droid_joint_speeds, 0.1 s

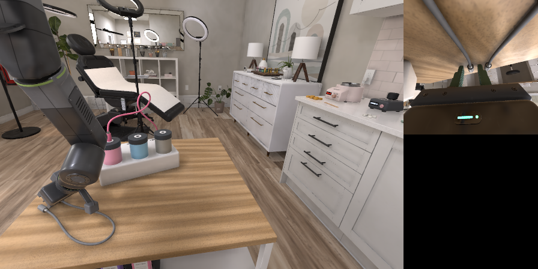R joints -3 58 95 84 41 40, 519 159 816, 26 66 -71, -93 37 1, 32. Torso joints 496. Base. Camera 115 -272 1215, 92 4 -40, 5 -100 3

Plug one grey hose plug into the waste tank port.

[-0.01, -0.01, 0.02, 0.03, -0.03, -0.05, 0.71, 0.000, 0.000, 0.000, 0.00]
